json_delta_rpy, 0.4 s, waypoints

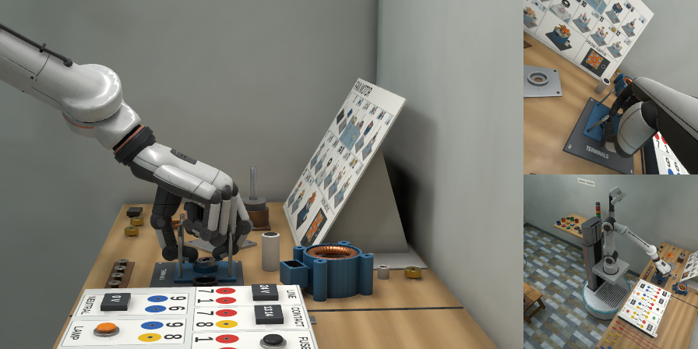R 549 139 28, 10 0 -100, 100 1 10, 10, tips 24 44 155, 25 85 157, 9 64 89, -14 62 79, -31 59 72. Base. Camera 672 -1046 390, -4 98 -19, 100 4 0

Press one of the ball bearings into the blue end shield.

{"arm": {"position": {"x": 0.9, "y": 0.1, "z": -4.2}, "rotation": {"roll": -0.1, "pitch": 5.3, "yaw": 0.1}, "grip": 0.00, "thumb": {"thumb_x": 0.9, "thumb_y": 9.7, "thumb_z": -3.9}, "index": {"index_x": 1.7, "index_y": -9.8, "index_z": -4.2}, "middle": {"middle_x": 0.0, "middle_y": 0.0, "middle_z": 0.1}, "ring": {"ring_x": -0.2, "ring_y": 0.3, "ring_z": -0.5}, "little": {"little_x": 1.1, "little_y": 0.0, "little_z": 0.6}}, "base": {"forward": 0.0, "left": -0.2, "turn_left": 0.0}}
